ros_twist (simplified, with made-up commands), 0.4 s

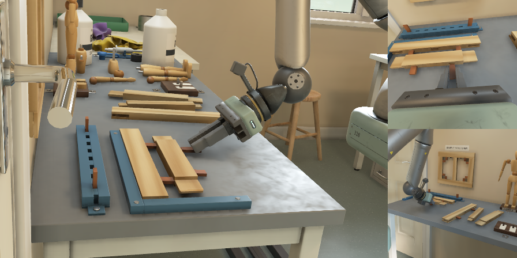R 543 34 801, 82 0 -57, 0 -100 0, 15. Camera 799 856 1121, -27 -91 -32, -96 26 9

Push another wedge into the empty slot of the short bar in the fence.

twist: {linear: {x: 0.015, y: 0.001, z: 0.000}, angular: {x: 0.00, y: 0.00, z: 0.00}}
gripper: {position: 0.000}
